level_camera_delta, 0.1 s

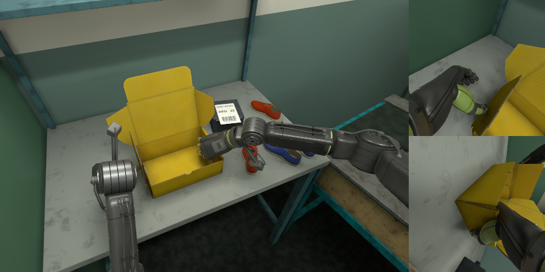R 17 631 559, -20 71 68, -88 17 -44, 3, tips 15 34 124, 21 54 125, 5 52 123, -13 49 121, -28 51 109. L -229 554 415, 22 76 62, 97 -23 -7, 66, tips 15 -6 125, 21 -88 126, 4 -87 125, -12 -89 122, -28 -90 109. Base. Camera 657, 0 71 71, 100 -1 0

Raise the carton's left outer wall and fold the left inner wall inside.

R501506501502500500497t501536482i498480491m499489494r502495498l500500500 L526505514500492491514t500508500i500495500m500495500r500496500l500496498 B500500500
